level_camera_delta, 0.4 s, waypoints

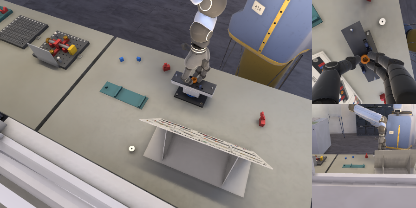R 122 772 600, -1 100 0, 82 1 58, 16, tips 0 -20 176, 15 19 178, -15 18 178. Base. Camera 1746, -5 85 52, 100 6 0

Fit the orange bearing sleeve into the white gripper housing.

R501468547500452501509t500495500i500505500m500505500 B500500500
